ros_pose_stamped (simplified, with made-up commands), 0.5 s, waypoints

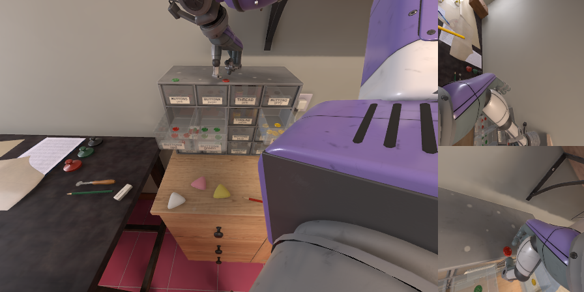R 433 -419 348, 0 -3 -100, 8 -100 3, 17, tips 17 24 107, 17 69 108, 6 44 74, -10 40 66. L 315 72 598, 30 -95 10, -91 -25 34, 96, tips 15 12 123, 21 -106 124, 4 -106 125, -13 -107 122. Camera 103 -59 498, 52 -53 -67, -71 -71 0
right_pose: {position: {x: 0.4329, y: -0.4188, z: 0.3483}, orientation: {x: 0.999, y: 0.042, z: 0.000, w: 0.016}}
right_gripper: {position: 0.0171}
right_thumb: {thumb_x: 0.0171, thumb_y: 0.0245, thumb_z: 0.1068}
right_index: {index_x: 0.0169, index_y: 0.0694, index_z: 0.1080}
right_middle: {middle_x: 0.0061, middle_y: 0.0437, middle_z: 0.0740}
right_ring: {ring_x: -0.0098, ring_y: 0.0402, ring_z: 0.0658}
left_pose: {position: {x: 0.3154, y: 0.0720, z: 0.5981}, orientation: {x: 0.600, y: -0.296, z: 0.515, w: 0.535}}
left_gripper: {position: 0.0960}
left_thumb: {thumb_x: 0.0150, thumb_y: 0.0120, thumb_z: 0.1231}
left_index: {index_x: 0.0211, index_y: -0.1056, index_z: 0.1242}
left_middle: {middle_x: 0.0040, middle_y: -0.1062, middle_z: 0.1253}
left_ring: {ring_x: -0.0126, ring_y: -0.1069, ring_z: 0.1215}

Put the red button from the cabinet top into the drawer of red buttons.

right_pose: {position: {x: 0.4358, y: -0.4296, z: 0.3309}, orientation: {x: 0.999, y: 0.043, z: 0.001, w: 0.015}}
right_thumb: {thumb_x: 0.0171, thumb_y: 0.0247, thumb_z: 0.1068}
right_index: {index_x: 0.0167, index_y: 0.0689, index_z: 0.1080}
right_middle: {middle_x: 0.0061, middle_y: 0.0437, middle_z: 0.0739}
right_ring: {ring_x: -0.0098, ring_y: 0.0402, ring_z: 0.0659}
left_pose: {position: {x: 0.3154, y: 0.0723, z: 0.5979}, orientation: {x: 0.600, y: -0.296, z: 0.515, w: 0.535}}
